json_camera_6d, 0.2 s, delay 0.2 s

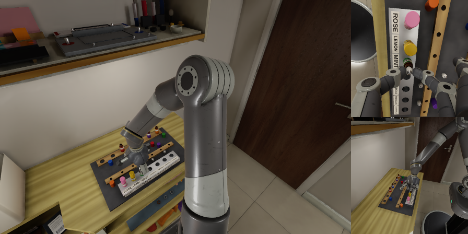R -183 260 834, -6 72 70, -61 -58 54, 10, tips 0 -18 176, 30 97 176, 0 15 178, -30 97 176. Base. Camera 842, 0 -76 -65
{"arm": {"position": [-0.183, 0.260, 0.834], "rotation": [-0.788, 0.393, -0.474, -0.613, -0.576, 0.541], "gripper": 0.010, "thumb": [0.000, -0.018, 0.176], "index": [0.030, 0.097, 0.176], "middle": [0.000, 0.015, 0.178], "ring": [-0.030, 0.097, 0.176]}, "base": [0.000, 0.000, 0.000]}

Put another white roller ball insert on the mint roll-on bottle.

{"arm": {"position": [-0.183, 0.263, 0.836], "rotation": [-0.788, 0.393, -0.473, -0.612, -0.577, 0.541], "gripper": 0.000, "thumb": [0.000, -0.011, 0.173], "index": [0.030, 0.097, 0.176], "middle": [0.000, 0.006, 0.174], "ring": [-0.030, 0.097, 0.176]}, "base": [0.000, 0.000, 0.000]}
